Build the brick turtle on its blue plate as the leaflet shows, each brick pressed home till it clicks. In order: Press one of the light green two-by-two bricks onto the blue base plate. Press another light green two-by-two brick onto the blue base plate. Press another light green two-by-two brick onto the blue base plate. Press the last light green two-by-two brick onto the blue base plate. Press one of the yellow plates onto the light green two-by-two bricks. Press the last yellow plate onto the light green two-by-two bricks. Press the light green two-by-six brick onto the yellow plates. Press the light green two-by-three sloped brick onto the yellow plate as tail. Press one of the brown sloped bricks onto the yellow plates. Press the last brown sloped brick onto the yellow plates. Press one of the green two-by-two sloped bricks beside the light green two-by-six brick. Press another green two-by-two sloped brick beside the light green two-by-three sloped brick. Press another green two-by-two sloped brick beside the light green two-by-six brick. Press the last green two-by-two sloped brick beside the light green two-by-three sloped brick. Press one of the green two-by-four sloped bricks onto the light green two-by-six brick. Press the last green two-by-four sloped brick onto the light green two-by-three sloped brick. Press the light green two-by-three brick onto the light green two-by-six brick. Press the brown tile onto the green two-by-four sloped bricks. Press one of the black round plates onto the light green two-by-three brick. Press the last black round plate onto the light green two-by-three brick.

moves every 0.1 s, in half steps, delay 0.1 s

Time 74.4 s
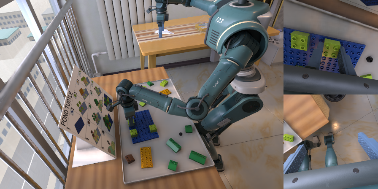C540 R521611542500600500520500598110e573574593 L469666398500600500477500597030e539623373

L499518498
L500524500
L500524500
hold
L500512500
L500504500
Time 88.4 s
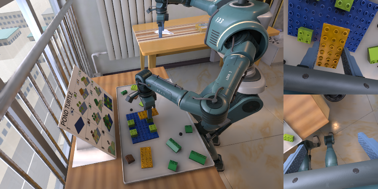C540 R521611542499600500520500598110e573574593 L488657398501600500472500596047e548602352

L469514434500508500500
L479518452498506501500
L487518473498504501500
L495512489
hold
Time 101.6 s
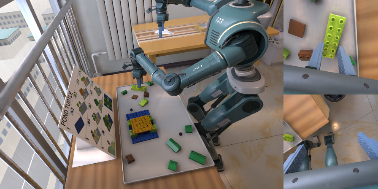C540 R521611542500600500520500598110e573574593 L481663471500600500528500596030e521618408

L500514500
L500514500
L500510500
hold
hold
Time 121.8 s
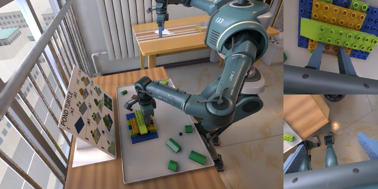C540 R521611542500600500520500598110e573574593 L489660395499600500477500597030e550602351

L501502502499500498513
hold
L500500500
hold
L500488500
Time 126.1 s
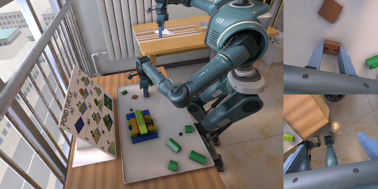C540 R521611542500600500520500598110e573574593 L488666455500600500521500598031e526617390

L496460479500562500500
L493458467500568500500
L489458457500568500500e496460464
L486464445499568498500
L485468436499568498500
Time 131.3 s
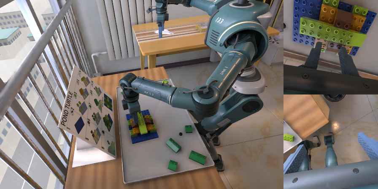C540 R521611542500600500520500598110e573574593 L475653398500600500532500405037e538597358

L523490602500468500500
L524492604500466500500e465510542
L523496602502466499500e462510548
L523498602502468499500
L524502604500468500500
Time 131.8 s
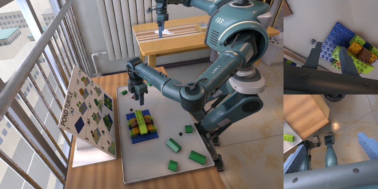C540 R521611542500600500520500598110e573574593 L482651428500600500561500421037e529600369

L523502602500466500500
L523504602500466500500
L521506603500468500500
L521508603500468500500
L523510602500466500500
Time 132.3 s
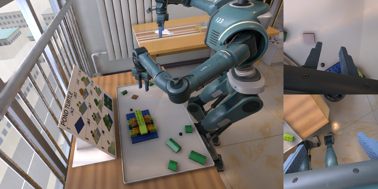C540 R521611542500600500520500598110e573574593 L487652453500600499580500440037e520606389

L524514601500466500500
L523518599501468502500
L520522590503468501500e494514575
L515526576502468499500e499512565
L511528555500472500500
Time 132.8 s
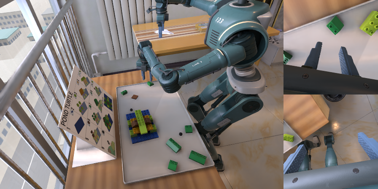C540 R521611542500600500520500598110e573574593 L493657481500600500595500470037e518610410

L508528531500478500500
L504520514501486502500
L500508504501494502500
hold
hold
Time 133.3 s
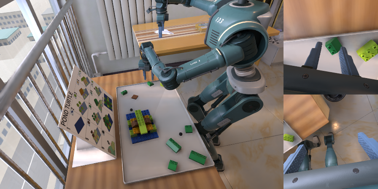C540 R521611542500600500520500598110e573574593 L494661485500600500598500481037e519612414

hold
L498508501499500498484
L498516501
L501520502
L500518500
L500514500
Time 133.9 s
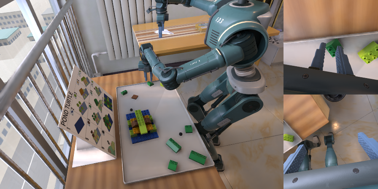C540 R521611542500600500520500598110e573574593 L494665485500600499598499481021e519614415

L500508500
L500504500
hold
hold
L500502500500500500479
hold
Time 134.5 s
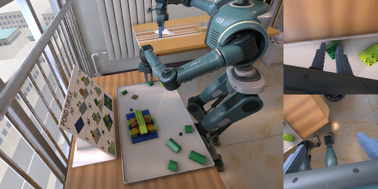C540 R521611542500600500520500598110e573574593 L494666485500600499598500481013e519614415

hold
hold
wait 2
L499492498
L499476498
L497456488500504500500
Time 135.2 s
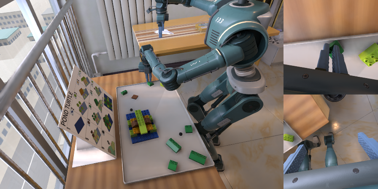C540 R521611542500600500520500598110e573574593 L494665485500600499598500481008e519613414

L497444469500508500500
L495442444500510500500
L492452422500512500500
L491462408500512500500
L489472402499512498500
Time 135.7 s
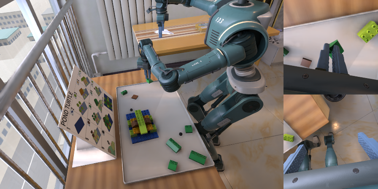C540 R521611542500600500520500598110e573574593 L493651471500600500596500473008e518608399

L489478402499512498500
L490484399500510500500
L489488398500510500500
L490492399499512498500e532478420
L490496399499512498500
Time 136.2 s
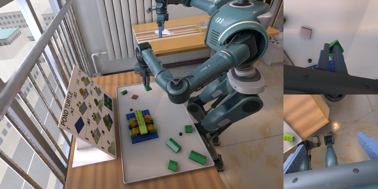C540 R521611542500600500520500598110e573574593 L490646442500600500592500462008e525604377

L489498398500512500500
L490502399500512500500
L489506402500510500500
L489510409498510501500
L491512423498512501500
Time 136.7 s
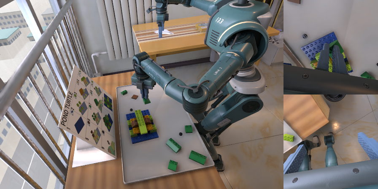C540 R521611542500600500520500598110e573574593 L487647415500600500588500452008e537599359

L494514442500510500500
L495518463500508500500
L497514481
hold
hold
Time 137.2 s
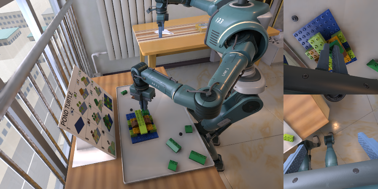C540 R521611542500600500520500598110e573574593 L486650406500600500585500447008e542598355

hold
L501512502500502500500
L501522502
L500528500
L498526497
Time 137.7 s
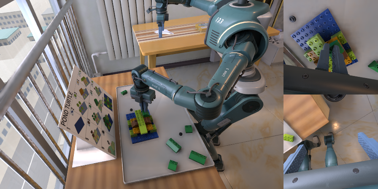C540 R521611542500600500520500598110e573574593 L486654406500600500584500446008e542599355

L498520497
L499516498
L500518500
L501522502503500501500
L501524502
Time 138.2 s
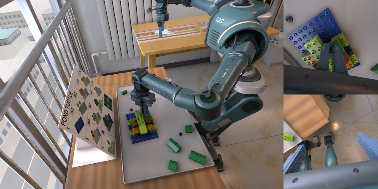C540 R521611542499600500520500598110e573574593 L486658406499600500584501446008e542600355

L501518502
L501510502
L501502502499500498500
L501500502
hold
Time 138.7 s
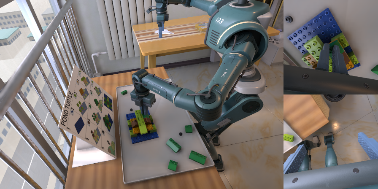C540 R521611542500600500520500598110e573574593 L486658406499600500584500447008e542601356

hold
L500500500500500500510
L500500500500500500506
hold
hold
L503492498
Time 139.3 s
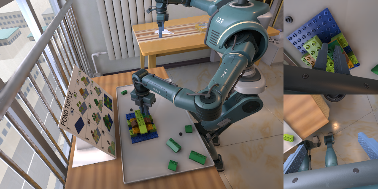C540 R521611542499600500520500598110e573574593 L486658406499600500584500446014e542600356

L511476495500502500500
L530468488500506500500
L555472479500508500500
L578482469502510499500
L590490463502510499500
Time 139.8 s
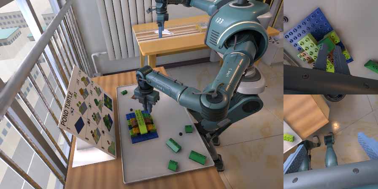C540 R521611542500600500520500598110e573574593 L497652402499600500581501442014e551595348

L598496461499510498500
L601502461499510498500
L599510462501510497500
L598518463502510499500
L585524466502510499500
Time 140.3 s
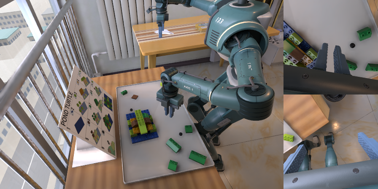C540 R521611542500600500520500598110e573574593 L521653392499600500576500435014e573578338

L571530473502510499500
L549534480499510498500
L528532489499508498500
L511524495
L503510498
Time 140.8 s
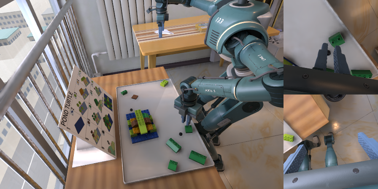C540 R521611542500600500520500598110e573574593 L535661387500600500571500429014e580571338

hold
hold
L499508498501500502507
L498516497499500503500
L500520496
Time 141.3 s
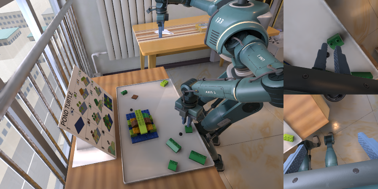C540 R521611542500600500520500598110e573574593 L535663386499600500571500429021e579571338

L499518498
L500514500
L500508500
L500504500
hold
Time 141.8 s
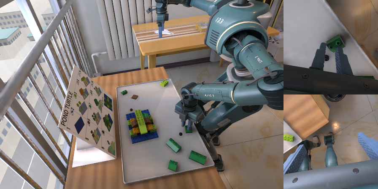C540 R521611542500600500520500598110e573574593 L535666386499600500571500429021e578573338

hold
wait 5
L502502499501500502479
hold
hold
L498502501
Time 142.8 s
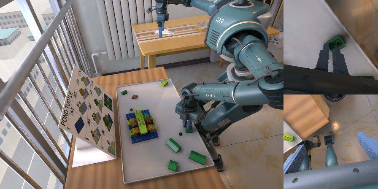C540 R521611542500600500520500598110e573574593 L535666386498600500570501429008e578572338

hold
L498502501500500500500
L498494501
L498480501e512498500
Re504494502 L494462499500484500500
L487448499500454500500
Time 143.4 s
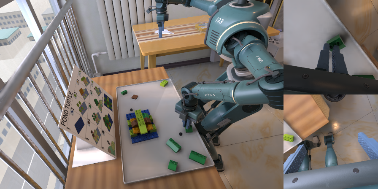C540 R521611542500600500520500598110e573574593 L535663386499600500571501430008e580571337

L470446498500434500500
L448448497500426500500
L431456497500426500500
L419466495500426500500
L414478496500426500500
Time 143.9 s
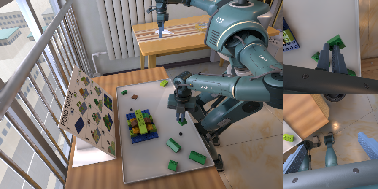C540 R521611542499600500520500598110e573573593 L520649385499600499600501491008e576575338

L411486495500424500500
L414494496500426500500
L416500495500426500500
L426506495500426500500
L437510498498426501500e455522519
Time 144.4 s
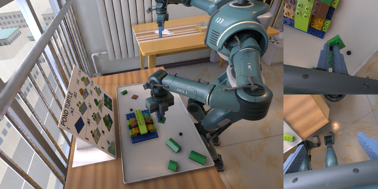C540 R521611542499600500520500598110e573573593 L498648384500600500582500557008e561588342

L454514499498434501500e468516516
L473514498501448502500
L490514499500466500500
L496506500
hold
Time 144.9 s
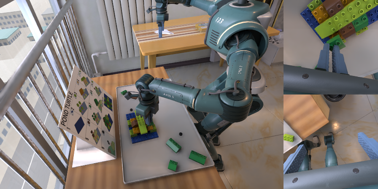C540 R521611542499600500520500598110e573573593 L491651384500600500553500585008e555591345

hold
hold
L500504500500502500500
L498508501500504500500
L498512501
L498516501
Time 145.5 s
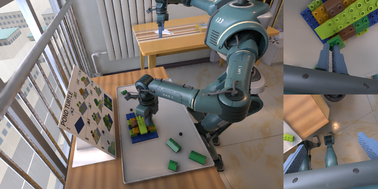C540 R521611542500600500520500598110e573573593 L491652384500600500555500584008e555591345

L499520503
L498524504
L497520502
L498516501
L500518500
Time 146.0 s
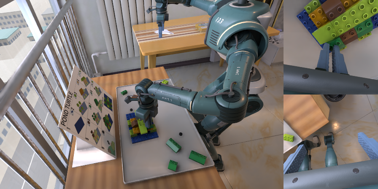C540 R521611542499600500520500598110e573573593 L490657384500600500555500584008e555593346

L502526499498500501500
L502522499
hold
L502510499
L502504499501500497500
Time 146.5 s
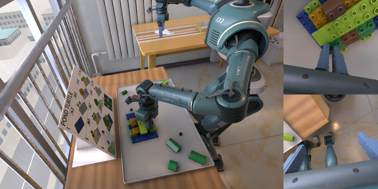C540 R521611543499600500520500598110e573573593 L490658384499600499555501584008e555593346

L502502499
hold
hold
hold
L500502500500500500515
hold
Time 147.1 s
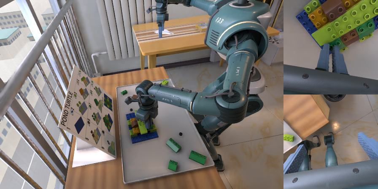C540 R521611542499600500520500598110e573573593 L490658384499600500554501584013e555593346

hold
hold
L502500503
L503488501502498499500
L505476492500492500500
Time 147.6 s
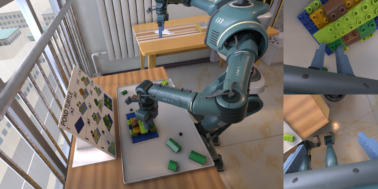C540 R521611542500600500520500598110e573573593 L491656384500600500553500585023e555593345

L512472474500480500500
L521478455500468500500
L528484439500462500500
L533490429500462500500
L535496425500462500500
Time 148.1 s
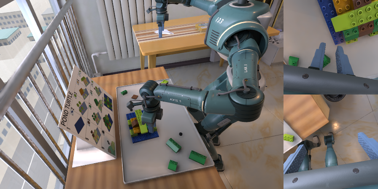C540 R521611542500600500520500598110e573573593 L498652370500600500526500597023e565585341

L537502424500462500500
L538508423500462500500
L537512424500464500500
L533516429499464498500
L530522436499462498500
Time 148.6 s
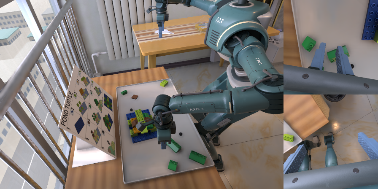C540 R521611542500600500520500598110e573573593 L507655350500600500491500600023e577575338

L525528450500462500500
L518528462500464500500
L510526479500472500500
L505522490500480500500
L502512499500488500500
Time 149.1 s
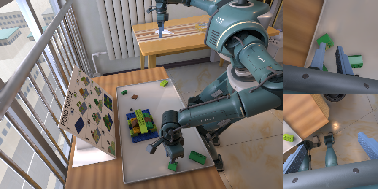C540 R521611542500600500520500598110e573573593 L511661343500600500465500594023e579573337

L500504500
hold
hold
L499508498500504500497
L498516497498506501497
L499520498
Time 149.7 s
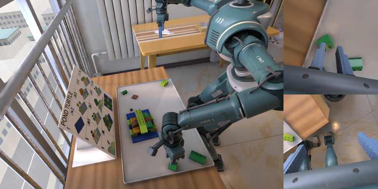C540 R521611542500600500520500598110e573573593 L511663342500600500466500594020e578574338

L500518500
L500514500
L500510500
L500504500
hold
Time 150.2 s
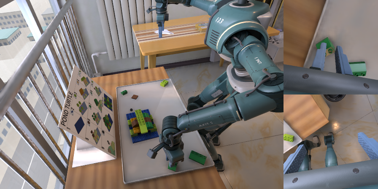C540 R521611542499600500520500598110e573573593 L511666342499600499467501594020e577575338

hold
L500504500500500500480
hold
hold
hold
hold
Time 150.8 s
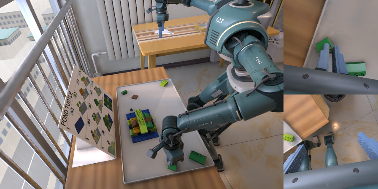C540 R521611543499600500520500598110e573573593 L510666342499600499467500594008e577575338

hold
L500494500
L500476500500502500500
L492452510500510500500
L482438528500522500500
L468440549500530500500
L456450569502532499500
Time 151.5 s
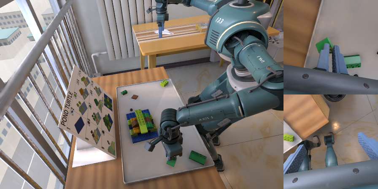C540 R521611542500600500520500598110e573573593 L508656346499600499477501597008e577574338

L448462581502532499500
L445472588500530500500
L442480587498530501500
L443486589500532500500
L443492589500532500500e425544534
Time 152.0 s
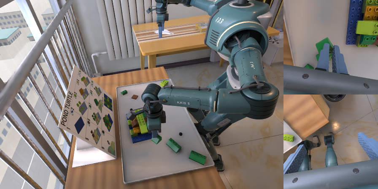C540 R521611542499600500520500598110e573573593 L494647369500600500506500600008e562587342

L443494589500532500500
L440498588501530502500
L443506589501530502500
L448510581500532500500
L456512569500532500500
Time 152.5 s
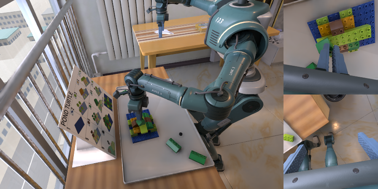C540 R521611542499600500520500598110e573573593 L477647394500600500538500593008e541597355

L467516552501528502500
L479518535501522502500
L489516516500512500500
L494508506
L498502501
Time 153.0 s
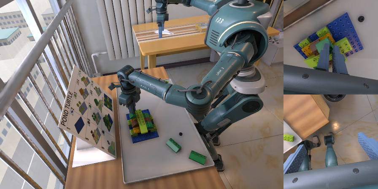C540 R521611542500600500520500598110e573573593 L472651403500600500552500585008e535600362

hold
hold
L502504503
L503508505500502500500
L502512503
L503514501
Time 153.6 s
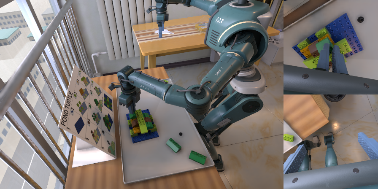C540 R521611542500600500520500598110e573573593 L472652403500600500553500585008e535600362

L503522498
L503526498
L503520498
L502514499
L500518500
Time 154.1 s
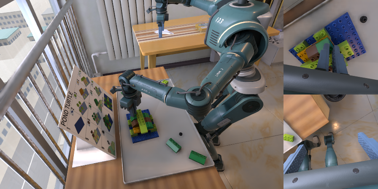C540 R521611542500600500520500598110e573573593 L473657403500600500553500585008e536602362

L500524500502500499500
L500524500
hold
L500510500500500500500
L500502500
